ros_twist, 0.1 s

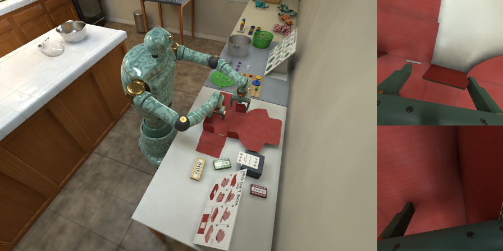R 507 17 16, 0 20 -98, -100 0 -1, 100. L 644 125 59, 6 1 -100, 100 1 6, 101. Base. Camera 666 -878 1030, -24 58 -78, 93 37 -1

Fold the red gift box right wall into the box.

right_twist: {linear: {x: 0.000, y: 0.000, z: 0.000}, angular: {x: 0.00, y: 0.00, z: 0.00}}
right_gripper: {position: 0.100}
left_twist: {linear: {x: -0.071, y: -0.005, z: 0.077}, angular: {x: 0.01, y: 0.12, z: 0.01}}
left_gripper: {position: 0.100}
cmd_vel: {linear: {x: 0.000, y: 0.000}, angular: {z: 0.00}}
